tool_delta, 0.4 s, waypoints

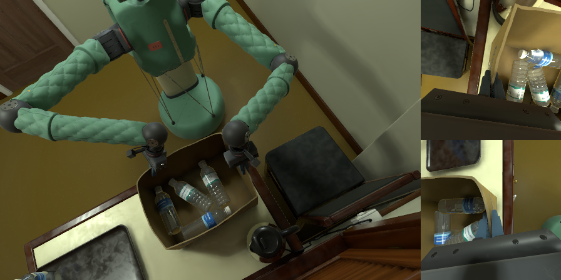R -394 1032 281, -31 86 -40, -62 14 77, 6. L -34 1033 272, 8 94 -34, -91 -7 -41, 4. Camera 2092, -15 92 36, 99 16 0

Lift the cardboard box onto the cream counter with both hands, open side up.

R499500499501501500524 L499499501500501500526
